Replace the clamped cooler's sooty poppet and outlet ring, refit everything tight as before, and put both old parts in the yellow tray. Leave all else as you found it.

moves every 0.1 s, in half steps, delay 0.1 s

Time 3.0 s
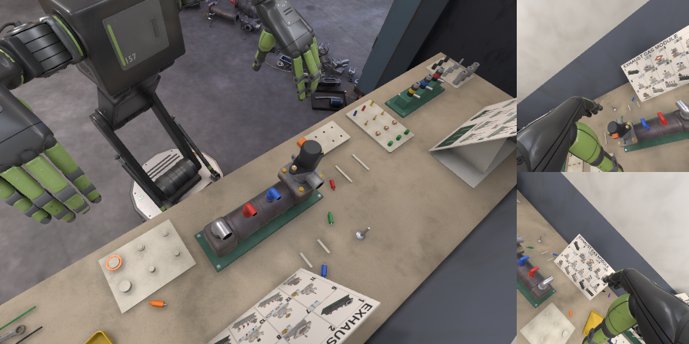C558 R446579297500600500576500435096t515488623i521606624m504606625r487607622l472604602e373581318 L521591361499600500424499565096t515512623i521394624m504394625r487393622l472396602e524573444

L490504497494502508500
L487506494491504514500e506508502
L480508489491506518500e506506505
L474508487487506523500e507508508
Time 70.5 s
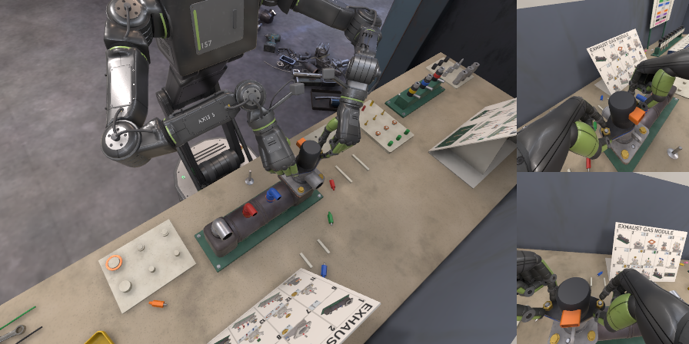C558 R537652349543590508518500402009t515530624i515564625m507544567r490541559l478540554e440629347 L558651364457590493483500599005t515467624i516438625m507457566r490460559l478460554e595622464

R499498502500508500500i501496500 Lm500499501r500499500l501499501
Rm500500502 Lt501495499m500500497r500500497l501499497
Rt502508498i501494498m500500498r500500498l501500498 Lt501495499i501505499m500500497r500500497
Rt502508498i501493498m500500497r500500497 Lm500500497r500500497l500500498
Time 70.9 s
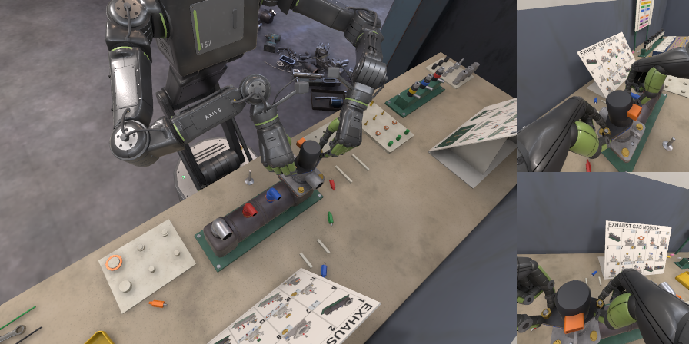C558 R537651349544590505510500400005t514532625i516561625m506544573r490540565l478539559e444630347 L558651364456590496491500600003t515466624i516439625m507457569r490459561l479460555e595622463

Rt502509498i501493498m500500497l501500497 Lt501494499l500500498
Rt501508498m500500497r500500497l500500497 Lm500500497l500499498
Rm500500497r500500497 Lm500499498r499499499
Rm500500497l500500498
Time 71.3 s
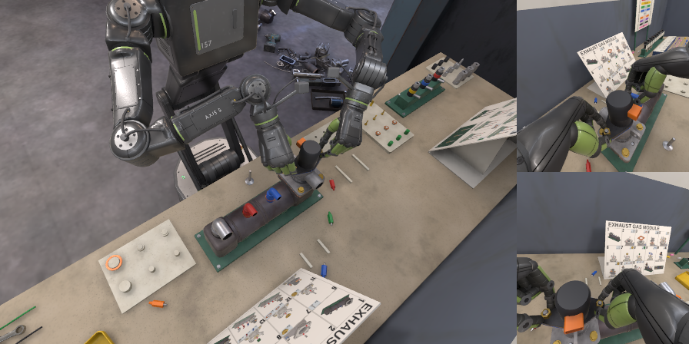C558 R537651349544590505510500400002t515535624i516560625m506544569r491540561l479540556e444630347 L558651364456590496490500600003t514465624i516439625m507456565r490459558l479459553e595622463

R498502499500484500500t501506498m500500497r500501497l500501498 L495502503501482498500
R501502496500452500500m500500497l500501498 L493502505501452498500e498518512
R502502494500428500500 L492502507501430498500e491542505
R502502494500418500500m500500498r499501499l500501498 L492502507500418500500e484540487
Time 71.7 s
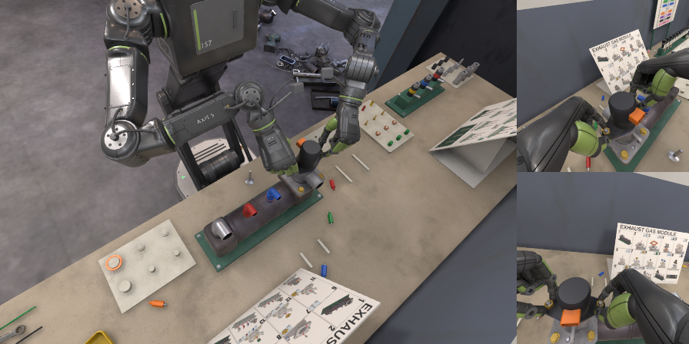C558 R537651349541590515533501405002t515535624i516560625m506544566r491541558l478540554e439629347 L558651364459590486468500595003t514465624i516440625m507456565r490459558l479459553e595623465

R504500495501414498500e458476492 L492500507500412500500t503494499i500505499r500499499
R505498497501414498500 L493498505499412502500
R505498497500418497500 L493496505497416500500e473506435
R504498501501442496500 L496498505498440499500t502494498i501507498e479498447
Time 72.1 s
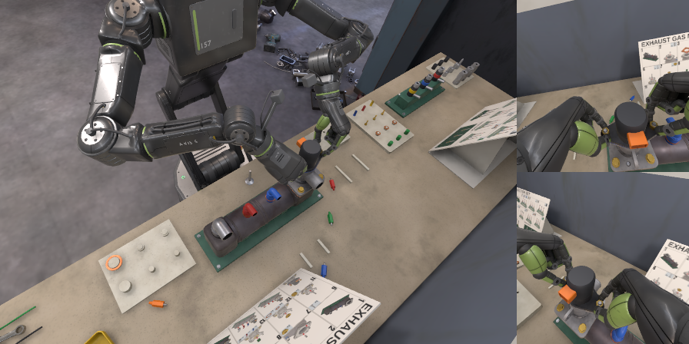C558 R537651348521590538586501449002t516535624i516559625m506544565r490542558l478541552e431624345 L557651365477590463414499552002t514464624i515439625m507456565r490458558l479459552e590629456

L499498502
R500498503 L500498503498492499500
R500498503500500500500
hold
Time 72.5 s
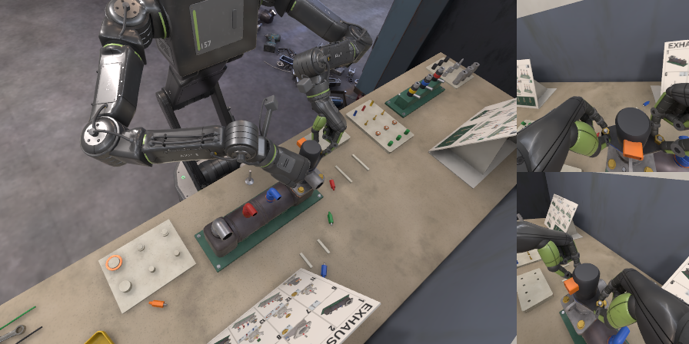C558 R537652348518590540591500458002t516535624i516559625m506544565r490542558l478541552e432624345 L557651365482590460409500542002t514464624i516440625m507456565r490458558l479459552e589629453

Rt499507498r500501499
hold
Rt499504499i500496499 Lt501496499i500505499
Rt500501500i500499500r500499501 L499500502500500500500t500499500i500501500
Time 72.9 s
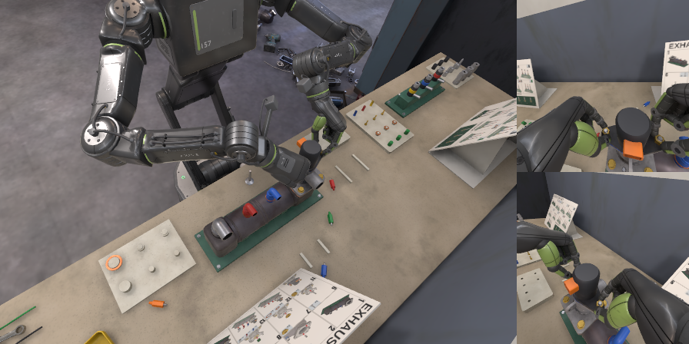C558 R537652348518590540591500458002t515535624i516559625m506544565r490542557l478541552e432624345 L557651365482590460409500541002t514464624i516440625m507456565r490458558l479459552e589629453

Rt501498500i500502500 Lt500502500i500498500
Rt501496500i500504500 Lt500504500i500496500
Lt500504500
Li500498500
Lt500502500
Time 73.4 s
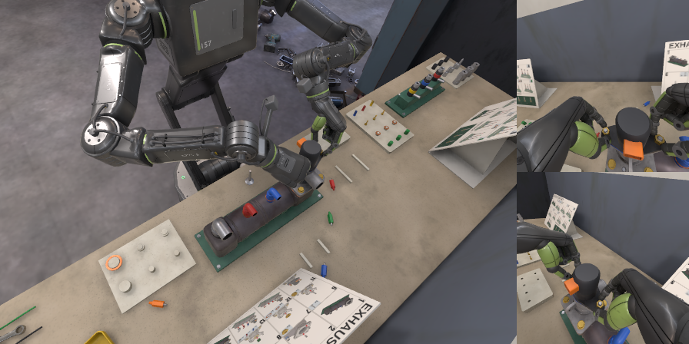C558 R537652348518590540591500458008t516531624i516562625m506544565r490541558l478541552e432624345 L557651365482590460409500541007t513468624i516436625m507455565r490458558l479459552e589629453

Li500501500
R497500503499510502500 L500498500500510500500
R495500503499540502500i500502500 L503498500500540500500
R493500505499568502500 L506500499500568500500t501501500r500500501
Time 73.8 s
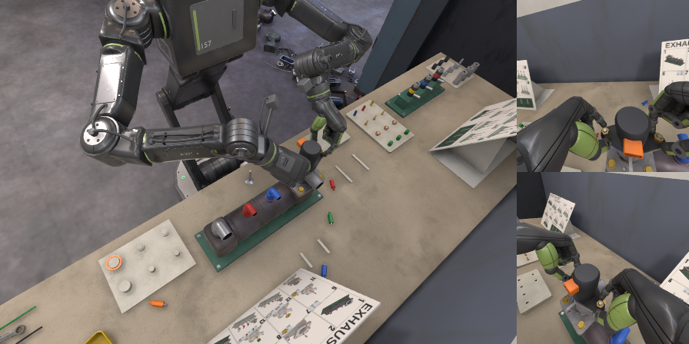C558 R537652348523590537585501447008t516531624i516563625m506544565r490541558l478541552e431624345 L557652364477590463415499553008t514469624i516436626m507455565r490458557l479459552e590629456

R495500509500580500500 L507500498500582500500t500501500
R495498509500586500500t500499500m500500502r500500502l500499502 L505498497500586500500e522476543
R497498507500586500500i499500500m500500504r500499504l501498503 L504498495500586500500
R497496507498584499500t499499500l501498503 L502500494500582500500e505478497
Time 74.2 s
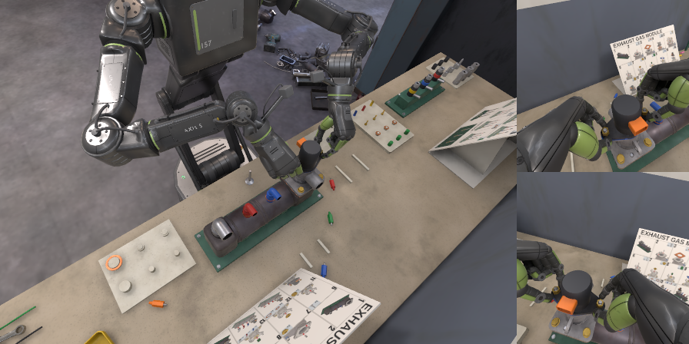C558 R537652349539590520545501411009t516530624i516564625m506544566r490541559l478541553e432625345 L558652364461590481455499589009t514470624i515436626m507455565r490458558l479459552e594626464

R498496506498564499500t499504500i499497500m500500508r500499506l501499506 L499498494499562502500t501497501i500501500m499501510r500502508l500502507
R499496504499530502500 L496498499499532502500
R497500503500508503500t501505500i500496500 Lt501496501
Rt501505500i500496500m500500501l500500501 Lt501498499i501505499m500499502r500500501
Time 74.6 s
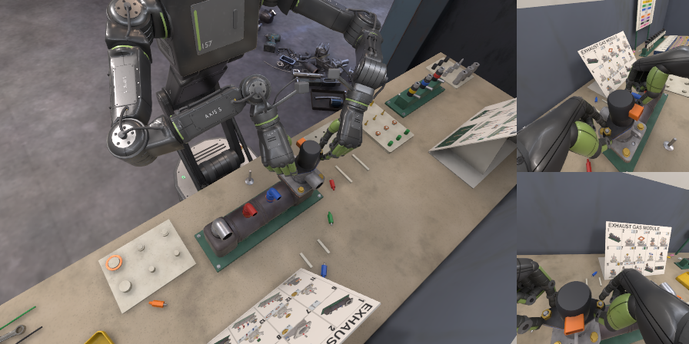C558 R537651349544590504510500400007t514531624i515562625m506544574r490540565l479539559e443627346 L559651364456590496490500600007t514468625i515434626m506457573r490460565l478461559e595623463

Rt501502500i500499500 Lt501494498i501510498m500500498r500499498l501499498
Rt502506498i501496498m500500498r500500499l500500499 L492498501500500500500m500500497r500500497
Rt501508498i501494498m500500497r500500497l500500497 Li502510497m500500497r500500497l501500497
Rt501509498m500500497l501500497 Lm500500497r500500497l500500498
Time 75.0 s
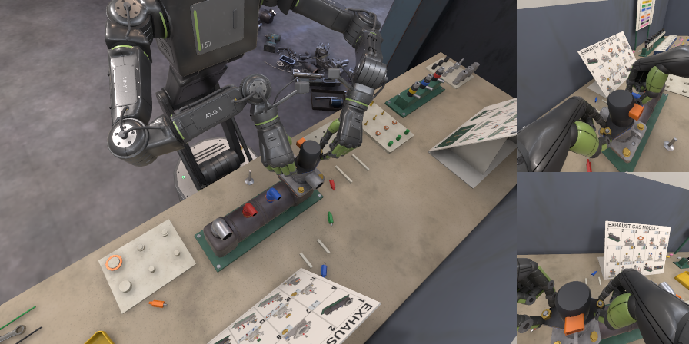C558 R537651349544590504509500400004t515533624i516560625m506544573r490540565l479539558e444627347 L559651364456590496490500599005t515466624i515435626m506457571r490460563l479460557e595623463

Rm500500497r500500497 Lm500500497r500500497l500500498
Ri501495499m500500497r500500497l501501498 Lm500500497r500500497l500500498
R498502499500480500500m500500497l500500498 L491500505500484500500
R500502497500448500500i501494498m500500497r500500497l500500498 L491500508501452498500m500500497r500499498l500499498e501510514
